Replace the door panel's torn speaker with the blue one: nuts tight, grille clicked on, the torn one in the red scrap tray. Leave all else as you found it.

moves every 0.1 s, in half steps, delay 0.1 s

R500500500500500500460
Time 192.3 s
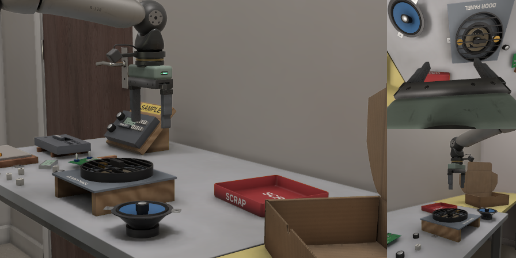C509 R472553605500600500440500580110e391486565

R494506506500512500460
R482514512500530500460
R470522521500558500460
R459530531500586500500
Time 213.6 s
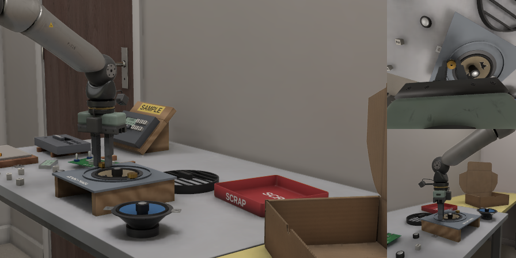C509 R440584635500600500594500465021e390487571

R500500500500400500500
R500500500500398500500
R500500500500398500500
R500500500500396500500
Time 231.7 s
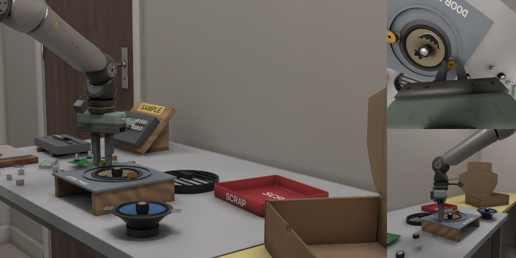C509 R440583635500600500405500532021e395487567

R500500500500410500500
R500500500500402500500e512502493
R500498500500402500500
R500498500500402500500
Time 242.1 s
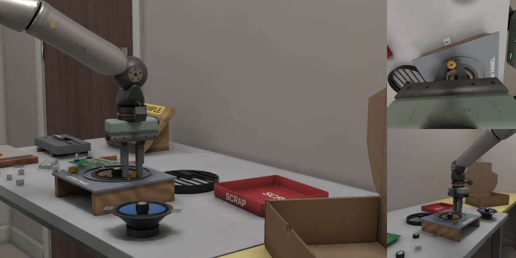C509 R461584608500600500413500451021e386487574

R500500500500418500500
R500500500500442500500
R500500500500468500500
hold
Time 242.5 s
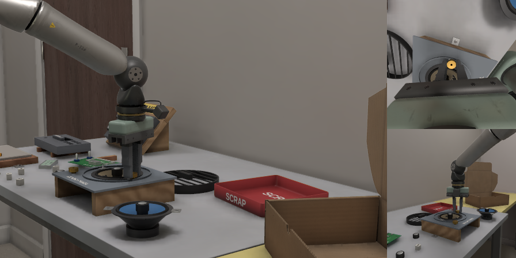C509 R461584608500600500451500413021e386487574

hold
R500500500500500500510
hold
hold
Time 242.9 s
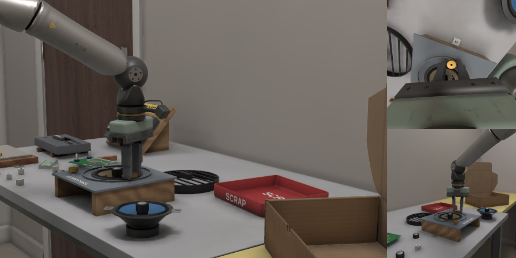C509 R461584608500600500453500412031e386487574

hold
R500500500500504500500
R500500500500522500500
R500500500500546500500
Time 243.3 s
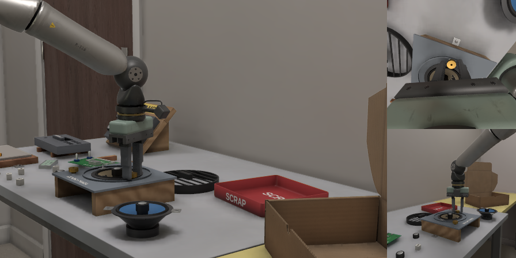C509 R461584608500600500450500414031e386487574

R500500500500572500500
R500500500500592500500
R500502500499602502500e493504519
R500502500499604502500
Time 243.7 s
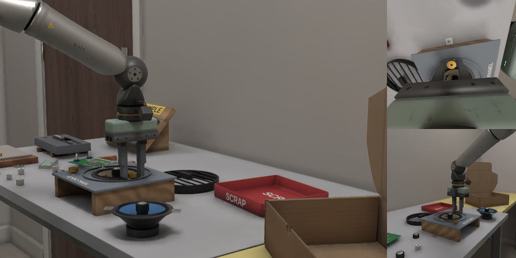C509 R461584608500600500410500456031e385487577

R500500500500604500500
R499500502500602500500
R500500500500602500500e482510539
R502500501498604499500
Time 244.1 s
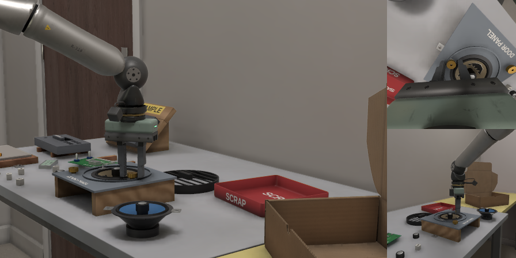C509 R461584608500600500405500532031e382489583

R500500500500604500500
R500500500500602500500
R499500497500602500500
R500500500500602500500
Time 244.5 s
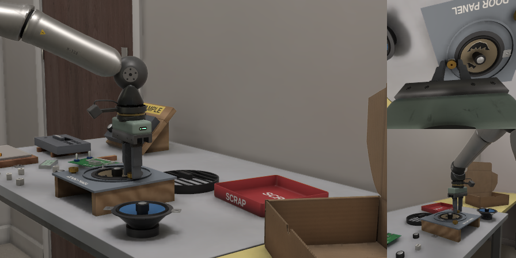C509 R461584607500600500456500590031e377493595

R500502500500604500500
R500502500500604500500
R500500500500602500500
R500500500502602501500
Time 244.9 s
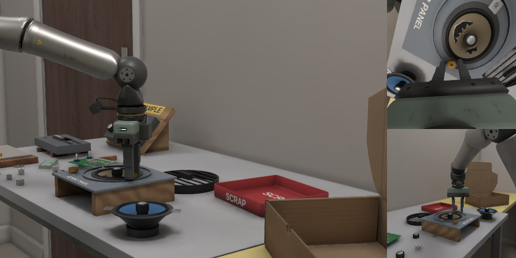C509 R461584608501600500532500595031e373502610

R500500500502602501500
R500500500500602500500e500558562
R500500500500602500500
R500502500500604500500
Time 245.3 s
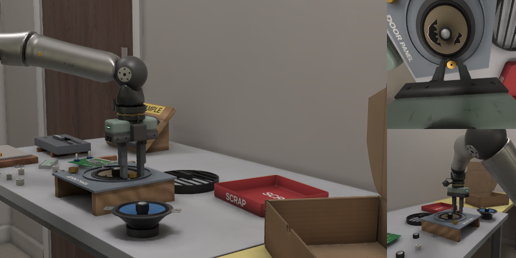C509 R461584608500600500590500545031e373513624

R501502498500604500500e511560550
R500500500499602502500
R500500500500602500500
R500500500500600500500e515556536
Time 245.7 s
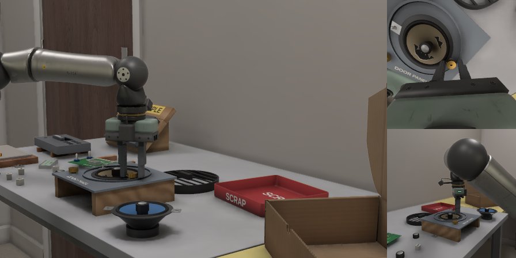C509 R461584608500600500595500468031e375525635

R500502500500582500500
R500500500500558500500
R498500499500530500500
hold
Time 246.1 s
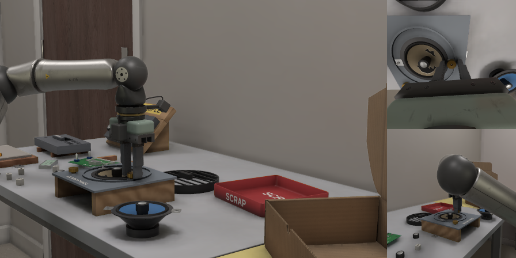C509 R461584608500600500564500424031e377535640

hold
R500500500500500500469
hold
hold
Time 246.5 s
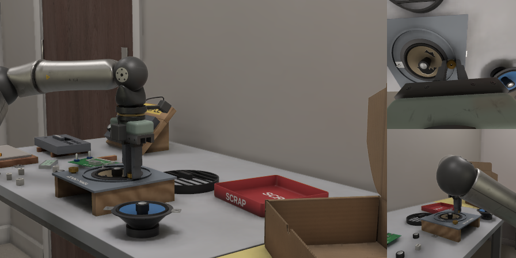C509 R461584608500600500563500422021e377536641

hold
R500500500500496500500
R500500500500478500500e499492494
R500500500500454500500
R500498500500428500500e491462477
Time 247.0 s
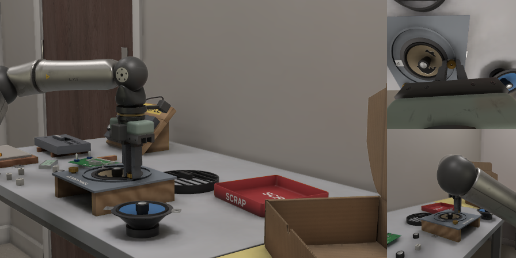C509 R461584608500600500568500427021e377535640

R500500500500408500500
R500500500500400500500e489444462
R500500500500396500500
R500500500500396500500e493444455
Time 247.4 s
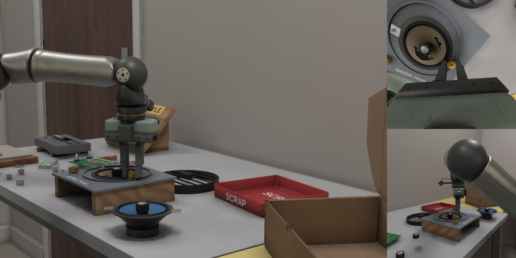C509 R461584608500600500598500483021e374525634

R500500500500398500500
R500500500500398500500
R500500500500396500500e501446443
R500500500502396501500
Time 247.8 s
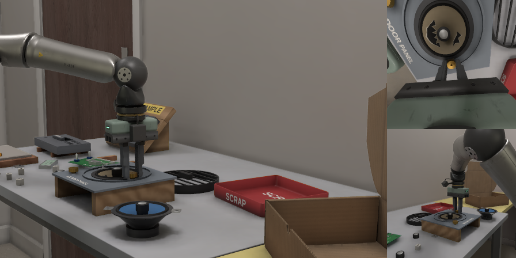C509 R461584608500600500582500557021e373512623

R500500500502396501500
R500500500500398500500e511452435
R500500500500398500500
R500500500500396500500
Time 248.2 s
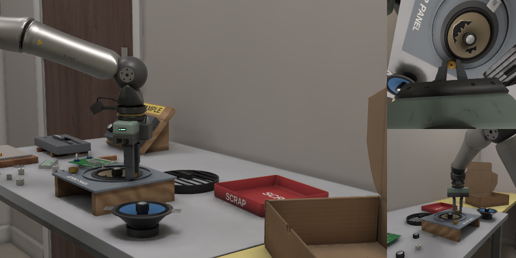C509 R461584608500600500517500599021e374501609

R500500500500396500500
R500500500500398500500
R500500500500398500500
R500500500500398500500
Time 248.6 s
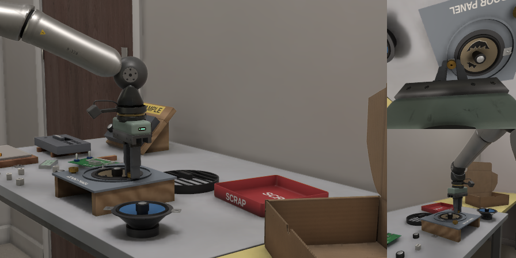C509 R461584608500600500442500582021e378492593

R500500500500398500500
R500500500500398500500
R500500500500398500500
R500500500500396500500
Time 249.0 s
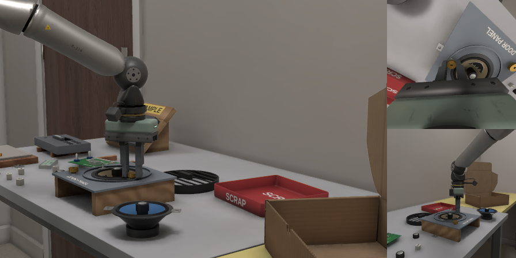C509 R461584608500600500402500517021e383488582

R500500500500396500500
R500500500500396500500
R500500500500402500500e509498479
R500500500500420500500
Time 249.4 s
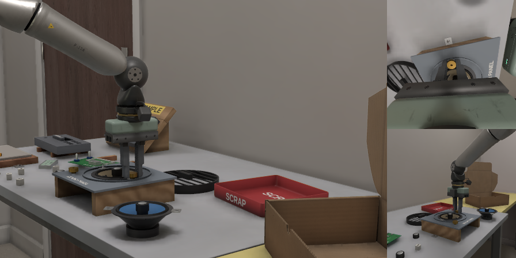C509 R461584608500600500418500442021e385487577

R500500500500442500500
R500500500500468500500
hold
hold
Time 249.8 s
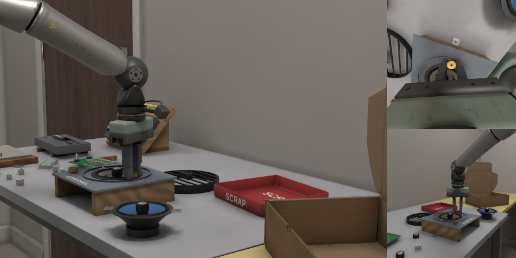C509 R461584608500600500452500412021e386487575

R500500500500500500510
hold
hold
hold
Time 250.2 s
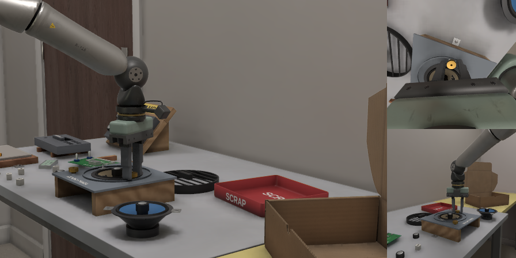C509 R461584608500600500453500412031e386487575

R500500500500504500500
R500500500500522500500
R500500500500546500500
R500500500500572500500e497500505
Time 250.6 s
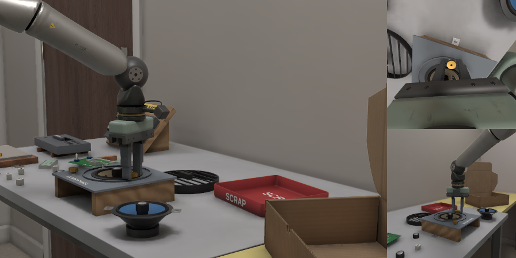C509 R461584608500600500446500416031e386487575

R500500500500592500500
R500500500500602500500
R499500502500604500500e490504520
R500500500500602500500
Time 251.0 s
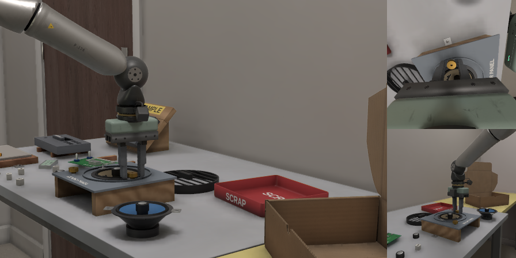C509 R461584608500600500406500465031e384488578

R501500498500604500500e488506530
R500500500500604500500
R500500500500602500500
R500500500499602502500
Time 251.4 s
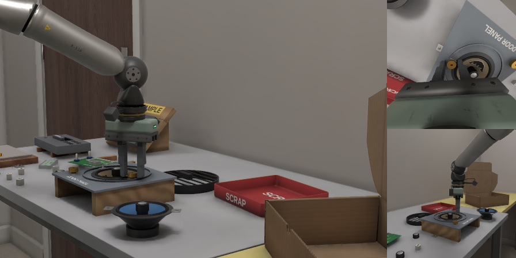C509 R461584608500600501409500541031e381489584

R500500500499604502500
R500500500500604500500
R500500500500602500500
R500502500500602500500
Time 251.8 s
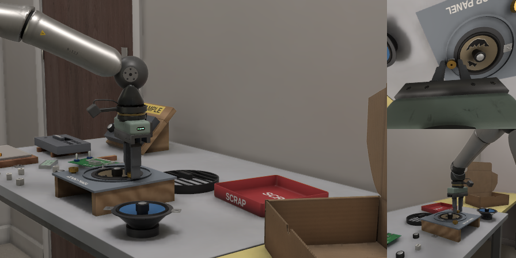C509 R461584608500600500465500594031e376494599

R500502500500602500500
R500500500500604500500
R500500500500602500500
R500500500500602500500
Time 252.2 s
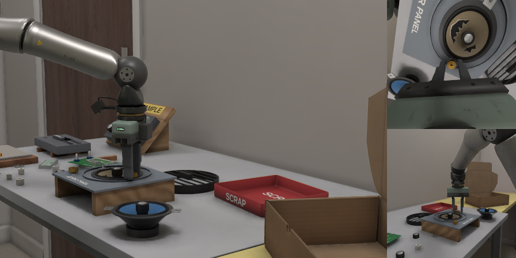C509 R461584608500600500542500591031e373504614

R500500500500602500500e500556559
R500502500500602500500
R500502500500604500500
R501500498500604500500e511558550
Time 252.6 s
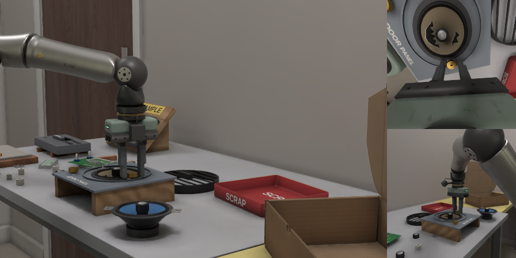C509 R461584608500600500593500536031e373516626

R500500500500602500500
R500500500500602500500e515558540
R498500499500600500500
R500502500500580500500
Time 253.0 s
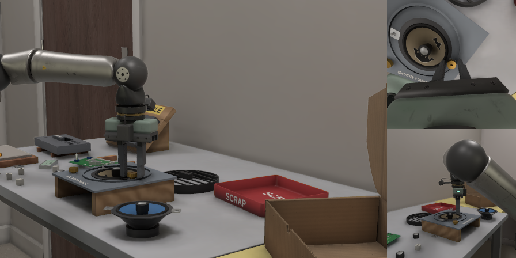C509 R461584608500600500591500459031e375528636

R500500500502558501500e512532518
R500500500502532501500
hold
hold
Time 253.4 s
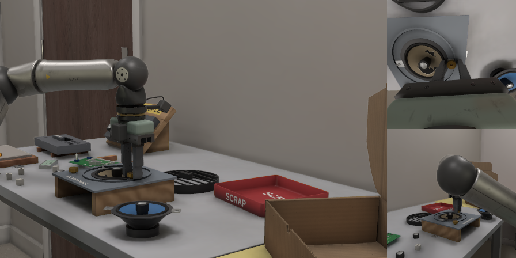C509 R461584608500600500563500423031e377536641

R500500500500498500469
hold
hold
hold
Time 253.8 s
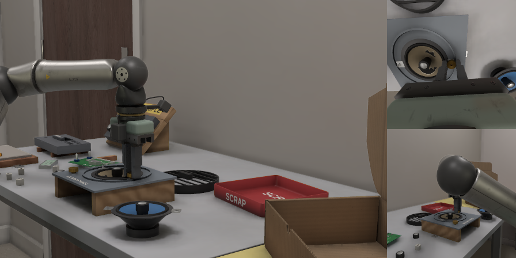C509 R461584608500600500563500423021e377535640

R500500500500496500500
R500500500500478500500
R500500500500456500500
R500500500500430500500e490464479
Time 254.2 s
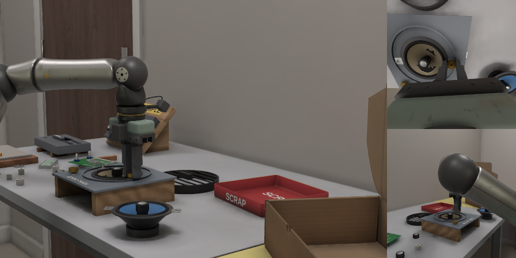C509 R461584608500600500572500431021e377534640

R500500500498408499500
R500500500500398500500
R500500500500396500500e488444459
R500500500500396500500
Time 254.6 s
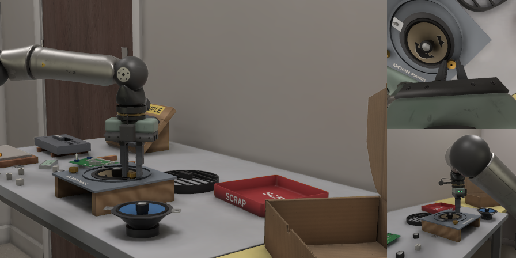C509 R461584608500600500600500493021e374524633

R500500500500396500500
R500500500500398500500e496446447
R500500500500398500500
R500500500500396500500
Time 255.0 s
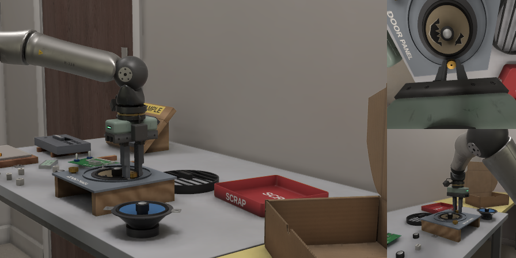C509 R461584608500600500576500565021e373512623

R500500500500396500500e507450438
R500500500500398500500
R500500500500398500500
R500500500500396500500
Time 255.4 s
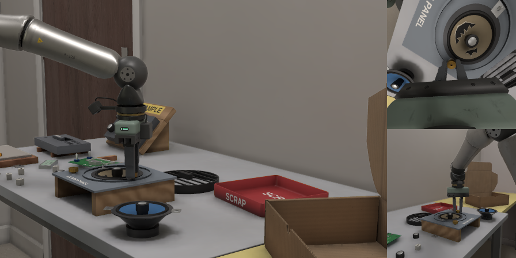C509 R461584608500600500508500600021e374500609

R500500500500396500500
R500500500500398500500
R500500500500398500500
R500500500500398500500
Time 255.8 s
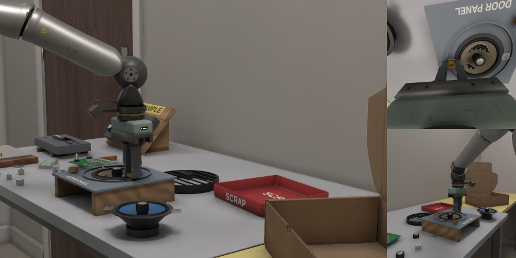C509 R461584608500600500435500576021e378492592

R500500500500398500500
R500500500500396500500
R500500500500398500500
R500500500500398500500
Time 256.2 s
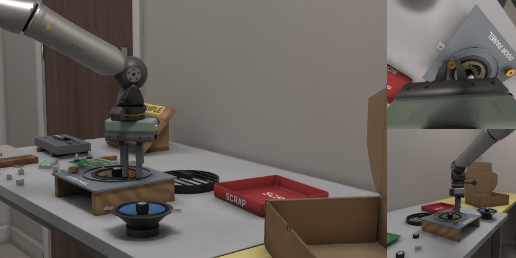C509 R461584608500600500400500507021e383488581

R500500500500396500500
R500500500500396500500
R500500500500400500500e511498483
R500500500500418500500
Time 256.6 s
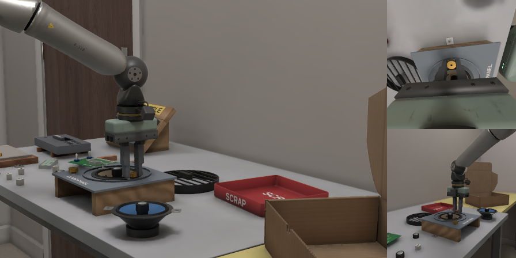C509 R461584608500600500424500435021e385487577

R500500500500442500500
R500500500500470500500
hold
hold
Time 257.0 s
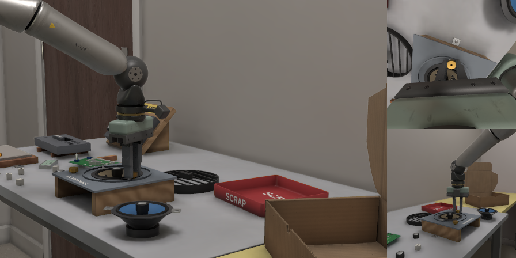C509 R461584608500600500452500412021e386487575

R500500500500500500510
hold
hold
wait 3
R500498500500504500500
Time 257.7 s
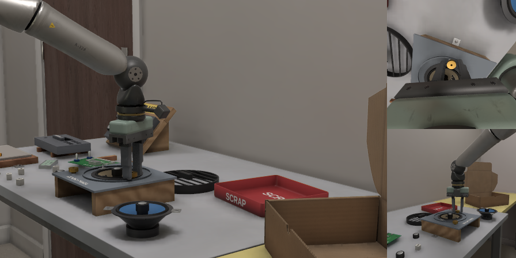C509 R461584608500600500452500412031e386487575

R500498500500522500500
R500500500500544500500
R500500500500570500500e498500506
R500500500500592500500
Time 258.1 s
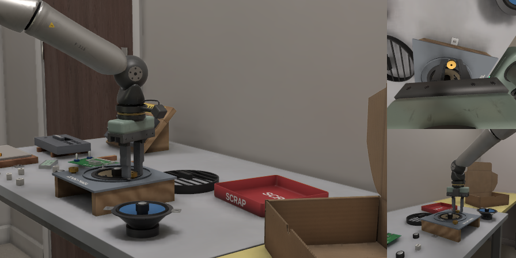C509 R461583608500600500438500421031e385487575

R500500500500600500500e494504513
R499500502500602500500
R500500500500602500500
R500500500499602502500e488506530
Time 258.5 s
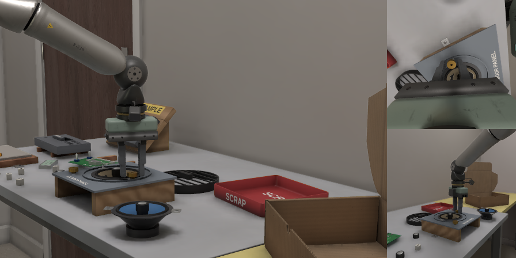C509 R461583608500600500402500483031e384488578

R500500500500602500500
R500500500500602500500
R500500500500602500500
R502500501500602500500
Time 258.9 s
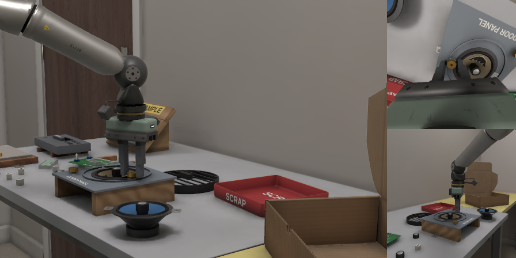C509 R461583608500600500418500557031e380490586

R500500500500602500500
R500502500500602500500
R498502499500602500500
R500500500500600500500
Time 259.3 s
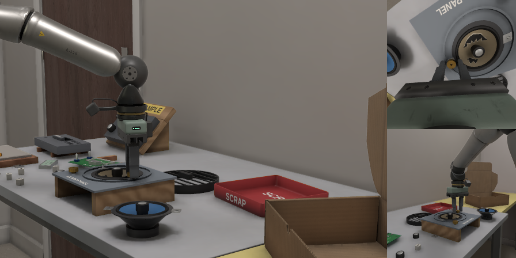C509 R461583608500600500481500598031e376496601

R500500500500600500500
R500500500500602500500
R500500500500602500500
R501502498500602500500
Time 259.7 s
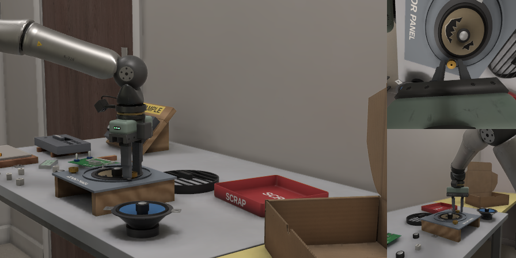C509 R461583608500600500555500584031e373505615

R501502498500602500500e503556559
R500500500500602500500
R500500500500602500500e508558550
R500500500500600500500
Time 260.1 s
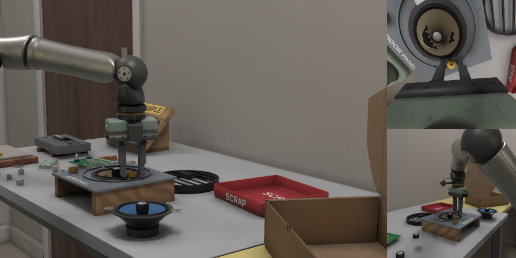C509 R461583608500600500598500521031e373517628

R500500500500602500500e512556544
R500500500500598500500
R500502500500580500500
R500502500500558500469e511534519
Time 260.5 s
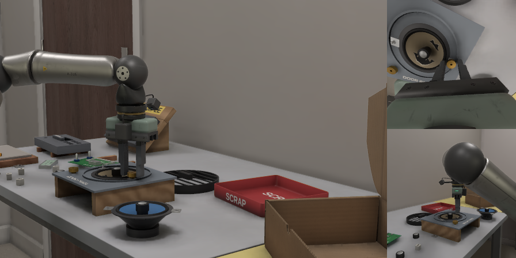C509 R461583608500600500585500448031e376529637

R500500500500532500500
hold
hold
R500500500500496500500
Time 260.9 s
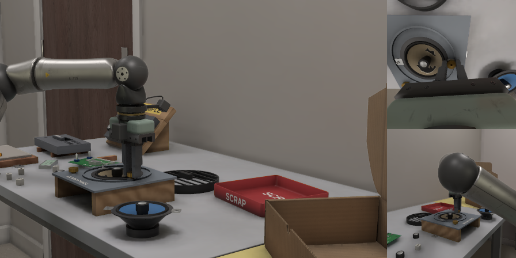C509 R461584608500600500567500426021e377534640

R500500500500478500500
R500500500500454500500
R500500500500428500500e489462476
R500500500500408500500
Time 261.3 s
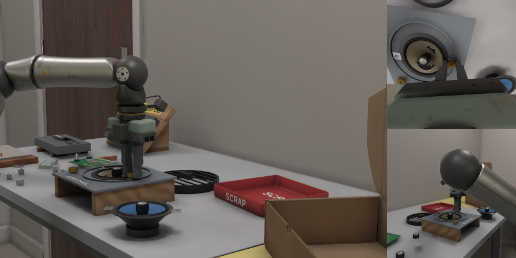C509 R461584608500600500579500439021e376531638

R500500500500400500500e490446460
R500500500502398501500
R500500500502398501500e493444452
R500500500502398501500
